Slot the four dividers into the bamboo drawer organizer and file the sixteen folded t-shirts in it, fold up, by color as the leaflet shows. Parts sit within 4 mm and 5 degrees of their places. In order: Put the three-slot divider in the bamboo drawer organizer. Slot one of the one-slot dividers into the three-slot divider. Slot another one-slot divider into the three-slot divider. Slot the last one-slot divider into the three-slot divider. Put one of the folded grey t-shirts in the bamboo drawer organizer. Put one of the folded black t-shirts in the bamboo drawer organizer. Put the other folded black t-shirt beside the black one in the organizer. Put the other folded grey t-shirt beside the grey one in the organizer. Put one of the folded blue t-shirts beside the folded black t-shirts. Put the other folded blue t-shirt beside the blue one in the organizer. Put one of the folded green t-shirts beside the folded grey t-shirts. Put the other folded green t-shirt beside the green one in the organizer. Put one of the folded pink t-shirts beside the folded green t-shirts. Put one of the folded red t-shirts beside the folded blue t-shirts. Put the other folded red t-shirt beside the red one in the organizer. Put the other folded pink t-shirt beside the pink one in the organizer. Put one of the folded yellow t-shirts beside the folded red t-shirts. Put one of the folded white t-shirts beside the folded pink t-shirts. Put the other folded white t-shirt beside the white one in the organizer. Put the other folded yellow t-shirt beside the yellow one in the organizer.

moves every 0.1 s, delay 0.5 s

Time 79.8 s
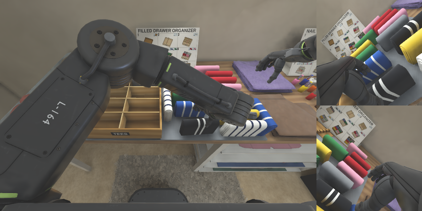C550 R607572348500600500500500600063t512501605i518577606m504577606r490577602l477578590e628540254 L549601319500600500507500400063t512498605i517423606m504423606r489422602l477422591e480531302 E500550

L499519499t500497500i500504500m500505500r500505500l499499499e502513502
L499512499t500497500i501503500m500506500r500505500l499498498e501508501
Lt500496500i501504500m500506500r500505500
Lt500496500i500504500m500506500r500505500
Lt500496500i500504500m500501500r500505500l500502499
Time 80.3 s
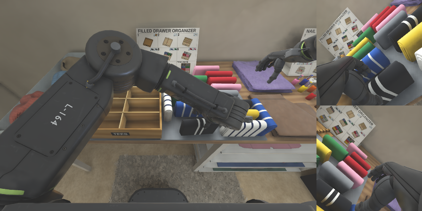C550 R607572348500600500500500600063t512501605i518577606m504577606r490577602l477578590e628540254 L549607319500600500507500400055t512495605i517426606m504428606r489428602l478431593e481536304 E500550

Lt500496500i500505500r500505500l500505500
Lt500496500i500505500r500505500l500506500
Lt500495500i500506500r500505500l500506500
Lt500499500i500506500r501500500l500506500
Li500506500r500499500l500506500
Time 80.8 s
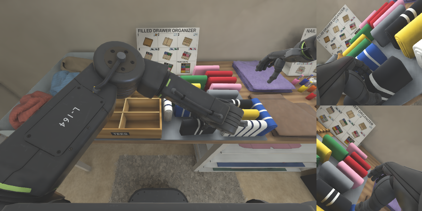C550 R607572348500600500500500600063t512501605i518577606m504577606r490577602l477578590e628540254 L549612319500600500507500400043t512490605i518432606m504437606r489436602l477430592e481540304 E500550

Lt500494499i500503499m500502499r500502499
Lt501488498i500504499m500504499r500502499
Lt501483497i500506498m500505499
Lt501485497i499508498
Lt501485497i499509498m500504499l500501500
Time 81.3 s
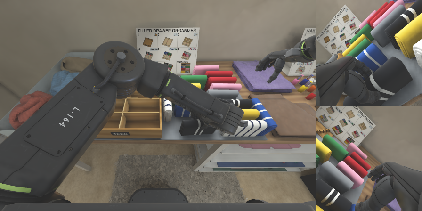C550 R607572348500600500500500600063t512501605i518577606m504577606r490577602l477578590e628540254 L549612319500600500507500400037t512487605i518439606m504436606r489440603l477438591e481540304 E500550

hold
hold
Ll500501500
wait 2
L499492499
L499482499e499484497
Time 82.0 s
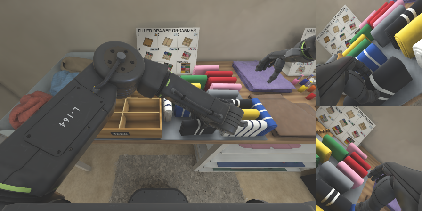C550 R607572348500600500500500600063t512501605i518577606m504577606r490577602l477578590e628540254 L549612319500600500507500400033t512484604i517439605m504439605r490440602l477443592e481540304 E500550

L499466499e497470494
L499453499e496461491
L499442499e494455487
L497439500e491454485
L488443507e482461489
L475453515e470470496
L461470525500501500500e459481504
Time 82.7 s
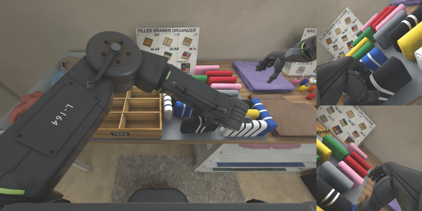C550 R607572348500600500500500600063t512501605i518577606m504577606r490577602l477578590e628540254 L549605319500600500507500400033t513484604i517439605m504439605r490440602l477444592e480535303 E500550

L452486532e453490508
L447497536499501500500e452493507
L447500537e452495504
L447500536499501500500e453498503
L446500536e453502502
